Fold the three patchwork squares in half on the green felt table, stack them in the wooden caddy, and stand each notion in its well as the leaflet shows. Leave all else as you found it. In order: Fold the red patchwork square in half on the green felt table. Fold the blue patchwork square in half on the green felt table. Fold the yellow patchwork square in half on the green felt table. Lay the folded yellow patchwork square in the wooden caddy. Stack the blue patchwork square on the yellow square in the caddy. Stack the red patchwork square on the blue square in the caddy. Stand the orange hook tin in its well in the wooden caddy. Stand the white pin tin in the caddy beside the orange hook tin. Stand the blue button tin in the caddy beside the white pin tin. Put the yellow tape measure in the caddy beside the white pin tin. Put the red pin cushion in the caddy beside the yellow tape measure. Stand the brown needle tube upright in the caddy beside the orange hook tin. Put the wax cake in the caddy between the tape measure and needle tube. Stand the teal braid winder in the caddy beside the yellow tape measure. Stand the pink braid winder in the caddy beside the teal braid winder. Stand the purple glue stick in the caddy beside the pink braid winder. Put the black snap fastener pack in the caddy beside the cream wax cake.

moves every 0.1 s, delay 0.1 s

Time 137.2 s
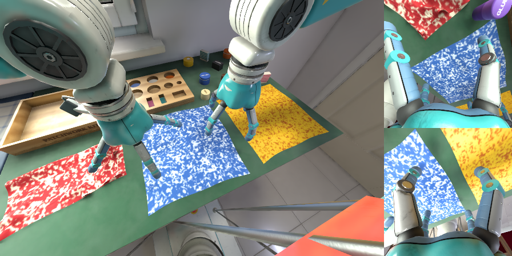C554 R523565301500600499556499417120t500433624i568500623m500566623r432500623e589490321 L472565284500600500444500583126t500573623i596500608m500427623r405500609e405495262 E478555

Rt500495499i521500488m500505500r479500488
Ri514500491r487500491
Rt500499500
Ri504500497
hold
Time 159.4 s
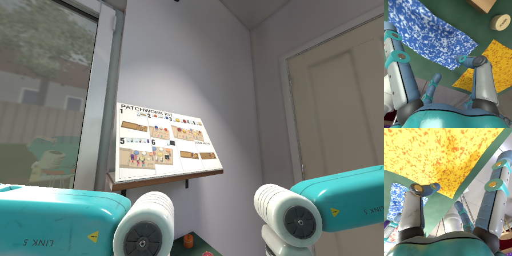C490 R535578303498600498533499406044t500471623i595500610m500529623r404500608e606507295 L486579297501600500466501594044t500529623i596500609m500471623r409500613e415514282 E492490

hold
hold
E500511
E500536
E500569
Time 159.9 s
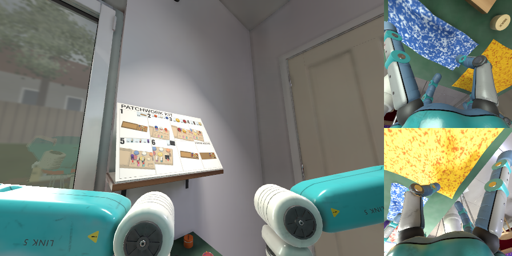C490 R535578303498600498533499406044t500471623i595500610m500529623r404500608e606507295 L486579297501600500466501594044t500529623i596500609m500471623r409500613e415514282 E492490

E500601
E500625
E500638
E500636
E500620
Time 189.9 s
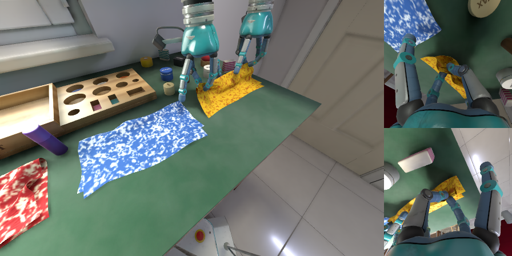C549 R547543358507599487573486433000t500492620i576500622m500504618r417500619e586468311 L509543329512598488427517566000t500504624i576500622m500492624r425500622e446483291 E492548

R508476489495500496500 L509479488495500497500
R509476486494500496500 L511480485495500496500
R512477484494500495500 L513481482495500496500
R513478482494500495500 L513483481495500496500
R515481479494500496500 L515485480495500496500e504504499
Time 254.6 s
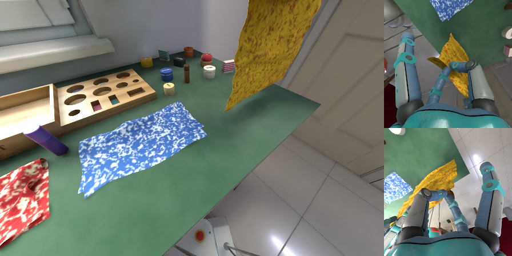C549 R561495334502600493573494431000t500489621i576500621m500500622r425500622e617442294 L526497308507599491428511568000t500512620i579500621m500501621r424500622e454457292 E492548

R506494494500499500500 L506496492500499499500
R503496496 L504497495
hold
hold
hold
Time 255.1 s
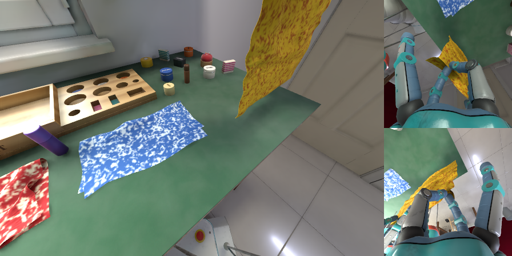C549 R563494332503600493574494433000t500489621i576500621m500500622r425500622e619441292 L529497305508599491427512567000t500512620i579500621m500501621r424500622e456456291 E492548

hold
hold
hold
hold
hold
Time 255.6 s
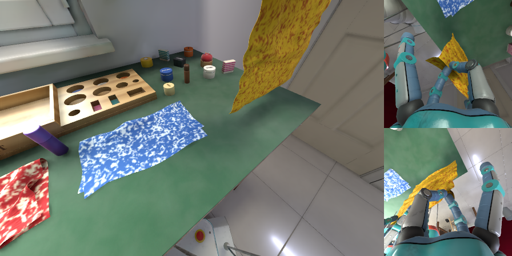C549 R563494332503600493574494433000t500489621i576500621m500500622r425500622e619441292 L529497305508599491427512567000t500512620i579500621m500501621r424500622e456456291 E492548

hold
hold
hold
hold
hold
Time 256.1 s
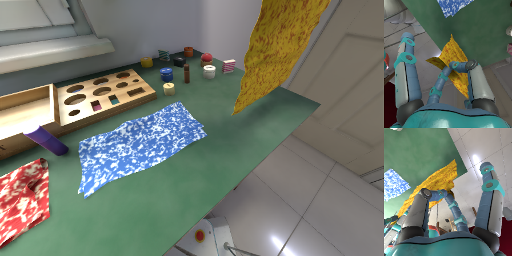C549 R563494332503600493574494433000t500489621i576500621m500500622r425500622e619441292 L528497305508599491427512567000t500512620i579500621m500501621r424500622e456457291 E492548

hold
hold
hold
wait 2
R500503499 L500503499
R500508499 L500508499
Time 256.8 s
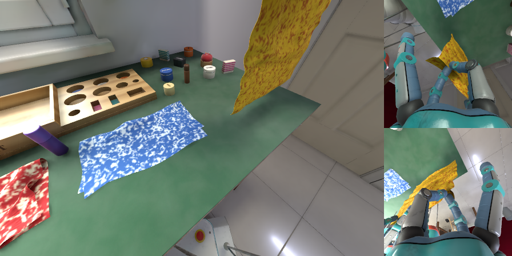C549 R563494332503600493574494433000t500489621i576500621m500500622r425500622e619441292 L529497305508599491427512567000t500512620i579500621m500501621r424500622e456457291 E492548

R500510499 L499509500
R500510500 L499509500
R500510500 L499509500
R500510499 L499508500
R500509500 L499507501e499509500
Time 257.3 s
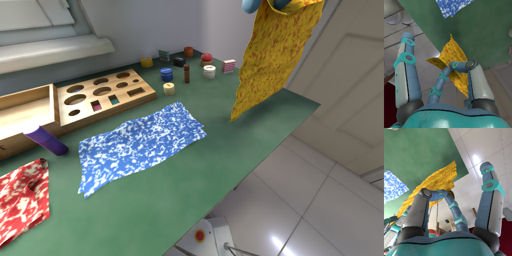C549 R563500332503600493573494432000t500489621i576500621m500500622r425500622e619443293 L528503306508599491427512567000t500512620i579500621m500501621r424500622e455460292 E492548

R500509500 L498507502500500501500
R499509500 L496507504
R499508501501500500500 L495507506501500501500
R497507504 L493505508
R494507506 L493504508501500501500
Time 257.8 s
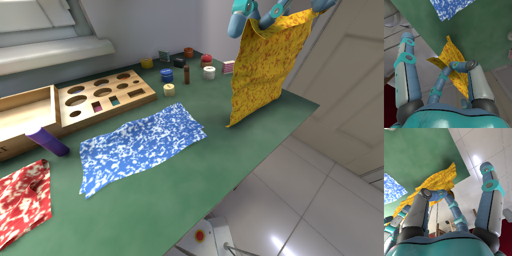C548 R558506331503600494574494433000t500489621i576500621m500500622r425500622e615446292 L522508306506599491426511567000t500512620i579500621m500501621r424500622e450463289 E492548

R493506508501500501500 L492504509
R492505510 L492503509501500501500
R492503510 L492502509
R492502509 L492502509501500500500
R492502509501500500500 L492502509501500501500
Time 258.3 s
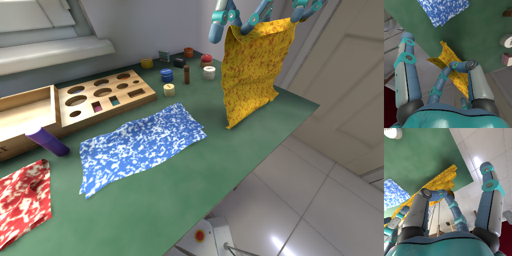C548 R554510336502600494574495433000t500489621i576500621m500500622r425500622e611448296 L518510312505600492426509567000t500512620i579500621m500501621r424500622e448464290 E492548

R492503510 L492503509502500501500
R492503511501500501500 L492504509
R491503510 L492505509501500501500
R492504509 L493505509
R492505509501500500500 L493505509501500501500
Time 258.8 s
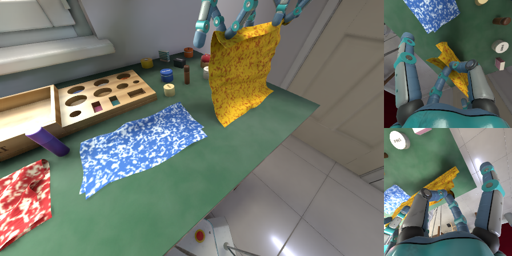C548 R549512342501600495574497433000t500489621i576500621m500500622r425500622e606450300 L513513317503600495426506567000t500512620i579500621m500501621r424500622e445465290 E492548

R492506510 L492505509
R492506510501500501500 L492505509501500501500
R492506510 L492506509
R492506509 L493507509501500501500
R492506509501500500500 L492507509502500501500
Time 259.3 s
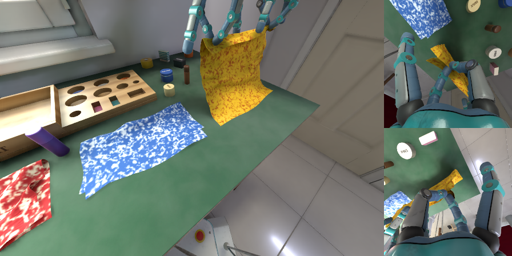C548 R545516348500600496574498433000t500489621i576500621m500500622r425500622e600453303 L509517323502600496426504567000t500512620i579500621m500501621r424500622e444466291 E492548

R492506510 L492507509
R492507509501500500500 L493507508
R492508509 L493508508501500501500
R493508509501500501500 L492508509
R493508509 L493508508
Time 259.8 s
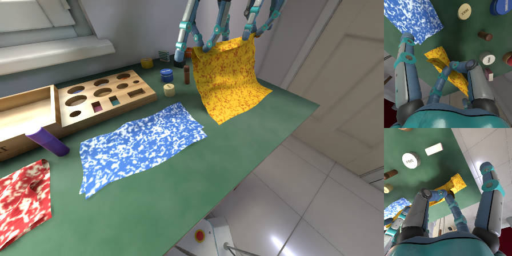C548 R540521354499600497574499433000t500489621i576500621m500500622r425500622e594457306 L505522328501600498426502567000t500512620i579500621m500501621r424500622e443468291 E492548

R492508509 L493508508501500500500
R492508508501500500500 L493509508
R493509508 L493509508501499501500
R493509509 L494509507
R494509508 L494509506
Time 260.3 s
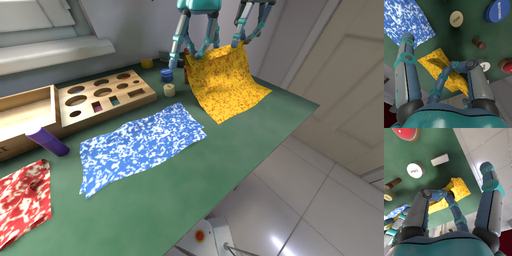C548 R536527359499600498574500433000t500489621i576500621m500500622r425500622e587461308 L501527333500600499426500567000t500512620i579500621m500501621r424500622e443471290 E492548

R494510507501499500500 L495510505
R495511505 L496512504
R497512504 L498513502
R498513502 L499512501
R499513501 L500511500
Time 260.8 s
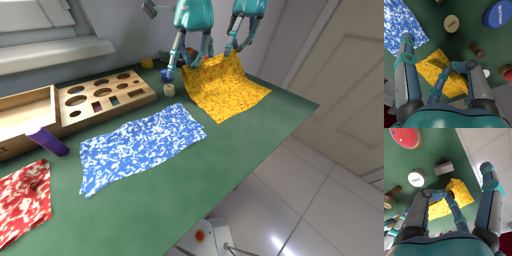C548 R533534363499600499575500433000t500489621i576500621m500500622r425500622e581465310 L499534336500600499426500567000t500512620i579500621m500501621r424500622e443474290 E492548

R501511498 L502510496
R504510494 L505509493
R506509492 L507508491
R507508491 L507507490
R507506490 L507506490
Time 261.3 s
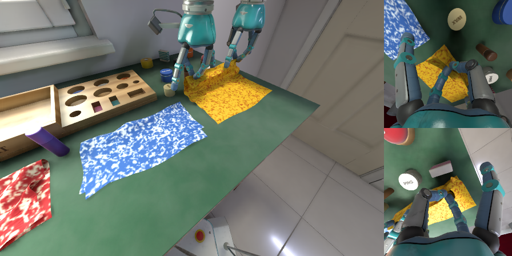C548 R535540360499600499575500433000t500489621i576500621m500500622r425500622e582468309 L501540333500600499426500567000t500512620i579500621m500501621r424500622e444477289 E492548

R507506490 L507505490
R508505490 L507505490
R508505490 L507505490
R507505491 L506504491
R507505491 L506504492
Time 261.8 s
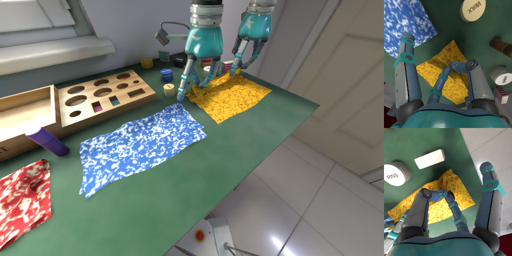C548 R539544355498600499575500433000t500489621i576500621m500500622r425500622e589469308 L505544328500600499426500567000t500512620i579500621m500501621r424500622e445480289 E492548

R506505491 L506505492
R506505492 L506505491
R506505492 L506505492
R506505492 L505505492
R506505493 L505505493
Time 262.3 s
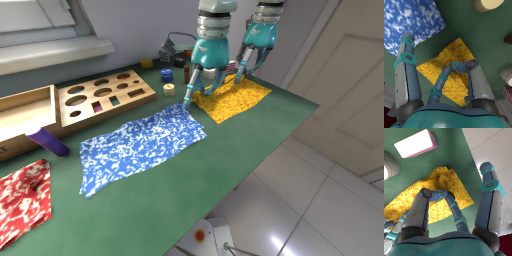C548 R542548351498600499575500433000t500489621i576500621m500500622r425500622e594470306 L508547324500600499425500567000t500512620i579500621m500501621r424500622e446482288 E492548

R505505493 L505504493
R504504493 L504504494
R504503494 L504504494
R503502496
hold
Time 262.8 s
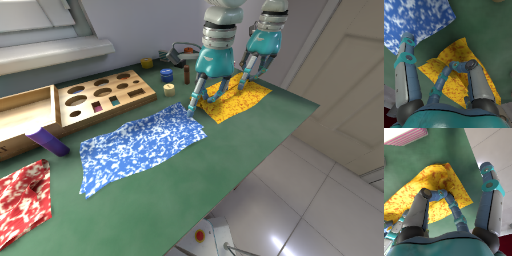C548 R545550348498600499575501433000t500489621i576500621m500500622r425500622e597471305 L510550321500600499426500567000t500512620i579500621m500501621r424500622e448484287 E492548

hold
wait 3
R501498499 L501499498
R503499498 L502499497
R505500498 L502499496501501500500
R506500497 L502500495
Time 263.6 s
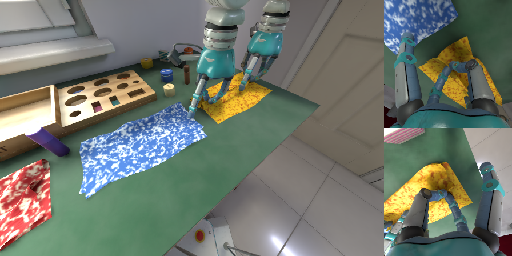C548 R546551348498600499575500433000t500489621i576500621m500500622r425500622e598471304 L511550321500600500426500567000t500512620i579500621m500501621r424500622e448484287 E492548

R506500497500501500500 L502501495
R506501497 L503501495
R506501498 L502501496
R506501498 L501501496
R505502498 L501501497
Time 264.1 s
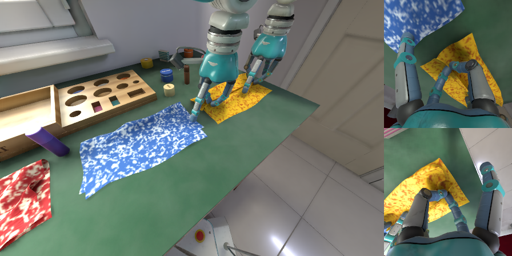C548 R548552346498600499574501433000t500489621i576500621m500500622r425500622e600472303 L512551319500600500426500567000t500512620i579500621m500501621r424500622e448484287 E492548

R504502499 L500501497
L499501498
hold
hold
R503499500
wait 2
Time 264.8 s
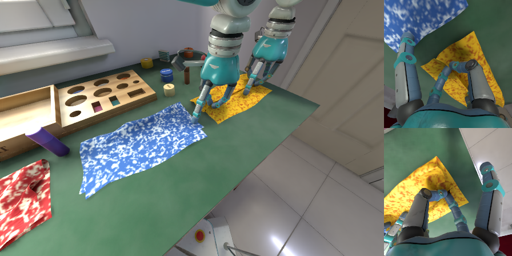C548 R549553346498600499574501433000t500489621i576500621m500500622r425500622e601472303 L513552318500600500426500567000t500512620i579500621m500501621r424500622e449485286 E492548

R502500501 L499500499
R502501501
R502501500 L498501499
hold
hold
L499499499
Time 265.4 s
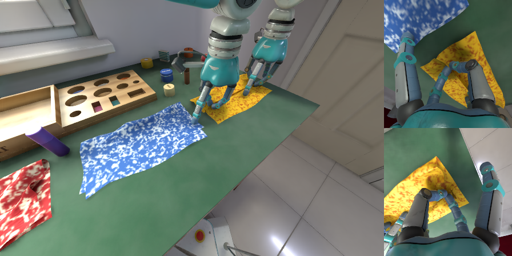C548 R549554346498600499574501433000t500489621i576500621m500500622r425500622e601472303 L513553318500600500426500567000t500512620i579500621m500501621r424500622e449485286 E492548

R503500500t500527479i502500500m500465458r498500499 Lt500475480i502500499m500535459r498500499
R503500499t500513490i508500496m500483481r490500495 L500499498500500500500t500488492i508500495m500516483r491500496
R504500498t500495500i515500492m500512498r485500491 L500499497t500505501i513500491m500487499r485500491
R504500498t500487502i511500493m500522501r483500489 L500499497t500512503m500476502r485500491
R504499498t500484504i511500492m500525502r488500491 L500499497t500515505i510500492m500474502r489500492
R502498497t500489503m500518503r492500494 L501498497t500510503i508500494m500481503r492500493
R502498497t500497501i505500496m500507501 L501499497t500503501i505500496m500492501
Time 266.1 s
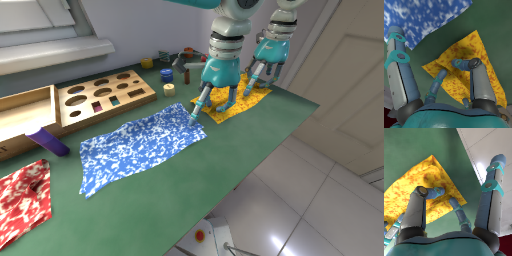C548 R550554345498600499574500433024t500479622i589500615m500517622r408500612e602472302 L513553317500600500426500567024t500521622i591500613m500484622r408500612e449485286 E492548

R502499498i505500496 L502499497t500501500r497500497
R502499498r499500499 L502499497
R502500497 L502500497m500500501
R502500497i503500497 L502500497
R502500497t500501500i503500497 L502500496m500500501
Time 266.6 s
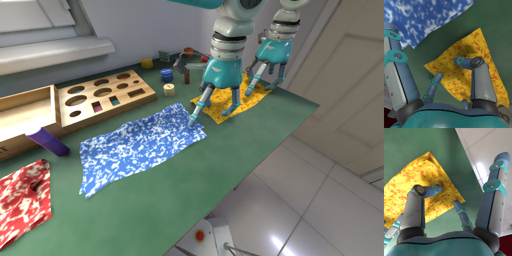C548 R551554344498600499574501433035t500476623i593500612m500524623r404500609e603472302 L514553316500600500426500567034t500524623i596500609m500476623r408500612e449485286 E492548

R502500497i503500497 L502500497
Ri502500498 Lm500498501
R501500499
Ri502500498 Lm500497501
Ri505500496 Lm500496501
R501498499t500502500m500499500 L501498499t500499500m500500501r496500496
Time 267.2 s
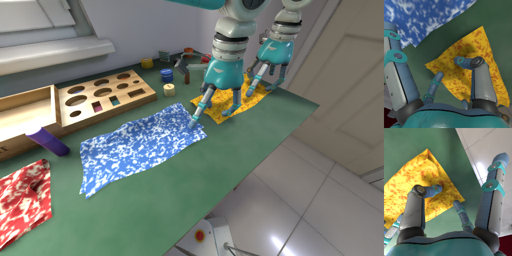C548 R552554344498600499574501433034t500476623i591500613m500524623r404500608e604472301 L514553316500600500426500567033t500524623i596500609m500478623r408500612e449486286 E492548

R501495499t500515493i503500497m500480491r503500502 L501495499t500485494i498500502m500520491r497500498
R500490499501499500500t500527484i499500501m500464476r505500504 L500491499t500473484i495500504m500536475r499500500
R499486500501499501500t500532476i495500504m500458463r505500504 L499487499501499500500t500467476i495500504m500542461r503500502
R499485500501499501500t500494504i503500497m500506505r498500499 L499486500t500509505i502500498m500486507r497500497
R499490500t500501502i502500498m500498502r501500501 L500490500500499501500t500513509r497500497
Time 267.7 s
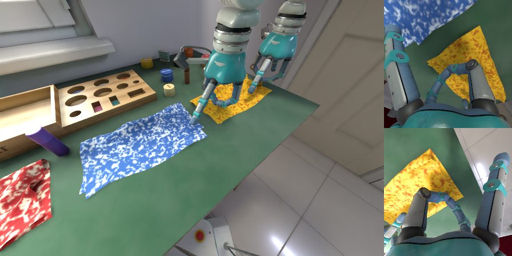C548 R552550344497600500575502433000t500494615i591500613m500503613r408500612e605470301 L514549315500600501426499567000t500506615i592500612m500499612r410500614e449484287 E492548

Rt500507498i498500501m500490496r505500504 Lr492500493
Rt500491504i503500497m500515507r498500498 L500498499500500500500t500506503m500489505
R500498499t500488505m500517508
Lr497500497
hold
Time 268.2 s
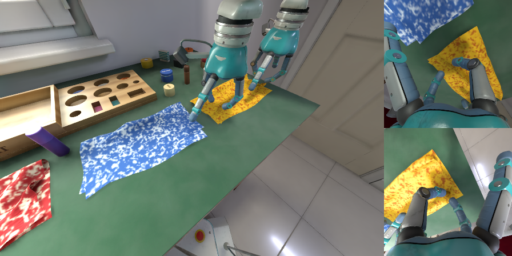C548 R552548344497600500575502434017t500484622i595500609m500515622r406500610e605469301 L514548316499600501425499566025t500519623i596500608m500481623r405500609e448483287 E492548

hold
Rt500501500m500499500 L500498499t500501500
R500495499t500498501m500501500 L500495500m500499500r497500497
R499492499 L499492500
R498489500501499501500m500502500 L498490501501499500500
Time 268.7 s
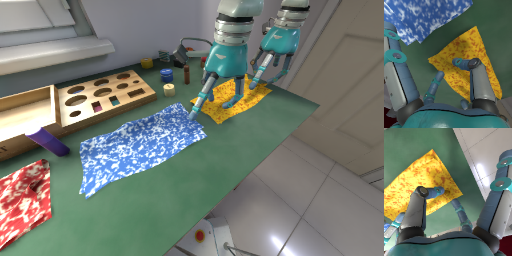C548 R552547344497600500575502434025t500481623i596500608m500519623r404500609e606469301 L514547316499600501425499567027t500520623i596500608m500480623r406500610e448482287 E492548

R498487501t500499500 L498489503
R496487502501499501500 L497489505
R494488504 L495489507500499501500
R490488508501499501500 L494489510
R487489511502499501500 L493490512
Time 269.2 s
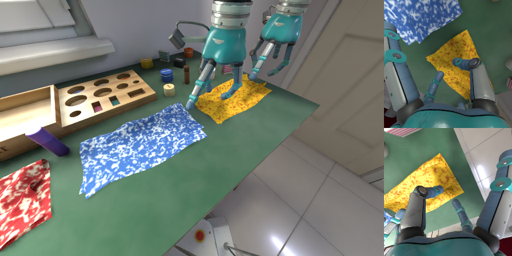C548 R549542346496600502576504435028t500479623i596500608m500521623r404500609e605466301 L512541319499600501424498565027t500520623i596500608m500480623r406500610e447479288 E492548

R487492511 L492493513501499500500
R487495511501500500500 L492496512
R487498510501499501500 L492498512501499500500
R488499509 L493499512
R490500508502500501500 L493500510500499501500
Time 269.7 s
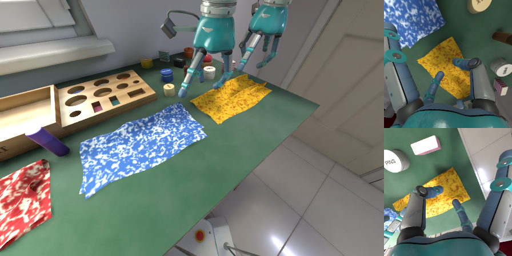C548 R542539352494600504577507436028t500479623i596500608m500521623r404500609e599466304 L508539326499600502423497564027t500520623i596500608m500480623r406500610e446477289 E492548

R491500507502499501500 L494500509
R493501506 L495501507501499500500
R493501505 L497501505
L498500503
hold
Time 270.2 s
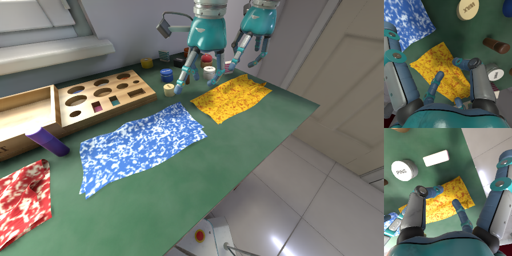C548 R538541356493600505577508437028t500479623i596500608m500521623r404500609e593468306 L505541331498600503422497563027t500520623i596500608m500480623r406500610e446477289 E492548

hold
hold
R499501500t500501500m500499500 L499501499t500499500r498500498
R499504501t500508496i499500501m500489495r501500501 L499504500t500492497i499500502m500510496r499500499
R498507501t500502500i501500500m500497500r499500500 L498507501t500498500i501500500m500502500r498500498
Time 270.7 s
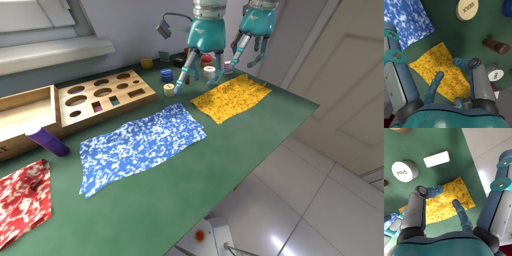C548 R537541356493600505577509437027t500480623i596500608m500520623r404500609e593468307 L505541331498600503422497563027t500520623i596500608m500480623r406500611e446478289 E492548

R498508501501500500500t500510496i499500501m500486494r502500502 L498508501t500491496i498500502m500514494r499500499
R499509501t500498502i501500500m500503502r499500500 L498509501t500502501i499500500m500497501r497500497
R499510500 L499509500500500501500i500500499m500497502
R500511499 L500510500i501500499
R500511499r499500499 L500510500500500500500
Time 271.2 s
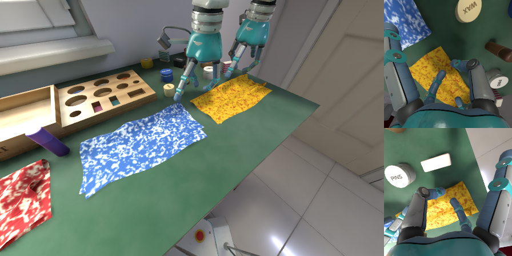C548 R536547357493600506577509437019t500483623i597500608m500516622r405500609e591471307 L504547332497600503422496563019t500517622i595500609m500484622r407500611e447480288 E492548

R500510500 L500509499
R500508500 L500508499
R500507499 L500507499
R500505499 L500505499
R500502499
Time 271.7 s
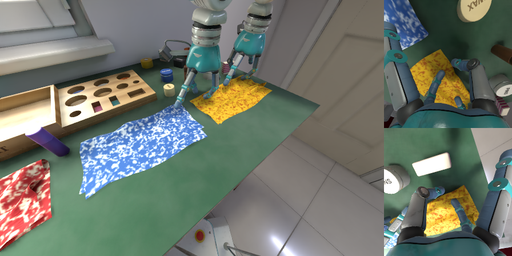C548 R536553357493600506577509437022t500482623i597500608m500518623r404500608e590475307 L504552332498600503422496563022t500518623i596500608m500482623r407500611e449483287 E492548

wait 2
L500499499
R500499500
R500500500 L500500499
R500501499 L500501499
R500501499 L500501499
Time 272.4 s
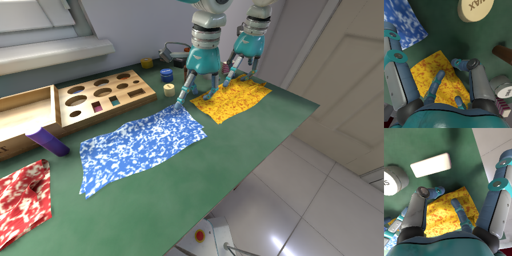C548 R536553357493600506577509437022t500482623i597500608m500518623r404500608e590475307 L504553332498600503422496563022t500518623i596500608m500482623r407500611e449484287 E492548

Lm500499500
hold
Lm500498501
Rm500501501
Rt500504500m500497501 Lt500497500m500502501r497500497
Rt500505500m500496501 Lt500496501m500503501
Rt500505500m500495500 Lt500496500m500504500
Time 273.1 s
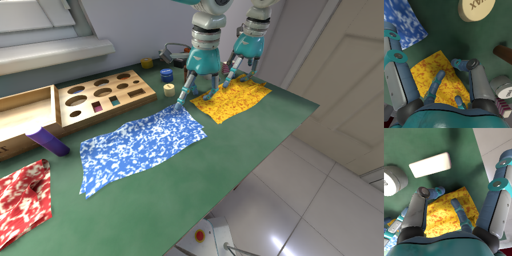C548 R536554357493600506577509437019t500484623i597500608m500517623r404500608e589476307 L504553332498600503422497563019t500516623i596500608m500484623r407500611e449484287 E492548

Rt500505500m500494500 Lt500495500m500505500
Rt500505500m500494500 Lt500495500m500505500
Rt500505500m500495500 Lt500495500
Rt500505500m500495500 Lt500495500m500504500
Rt500505500m500495500 Lt500495500m500504501
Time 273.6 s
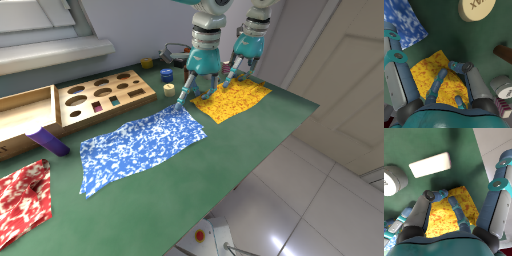C548 R536554357493600506577509437004t500491623i597500608m500509623r404500608e589476307 L504553332498600503422497563006t500509623i596500608m500490623r407500612e449484287 E492548

R500500500t500505500m500495500 Lt500495500m500504501
Rt500506500m500493502 L499501500t500495500m500505500
R500501499t500505499m500494501 Lt500494499m500507500
Rt500519489i497500502m500476484r502500502 L500501500m500502499
R500503500t500532474i495500504m500458462r505500504 Lt500483489i498500502m500523485r498500498
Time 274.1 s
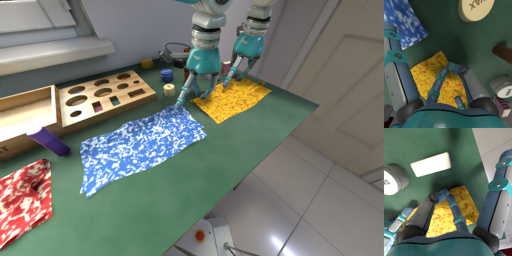C548 R536553357493600506577509437000t500492626i597500608m500505627r404500608e589476307 L504552332498600503423496563000t500506625i596500608m500492625r407500612e449484287 E492548

R500502500t500540462i495500504m500451442 Lt500470476i495500504m500538464r501500500
R501501499i495500504r505500504 L500501499t500463464m500545446r503500502
Ri495500504r505500504 Li495500504m500544447r504500503
Ri495500504r505500504 Lt500468468i495500504m500540452r503500502
R501501499500500500500i494500504r506500504 Li495500504
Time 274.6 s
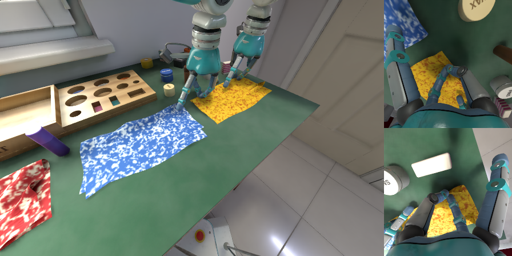C548 R536553357493600506577509437000t500493626i589500614m500504626r410500614e590475307 L504553332498600503422496563000t500501623i591500613m500497622r414500617e449484287 E492548

Ri494500504r506500504 L500500500i494500504r501500500
Ri494500504r506500504 Li494500504
Ri494500503r506500503 Li494500504m500541451
Ri494500503 Li494500503
hold
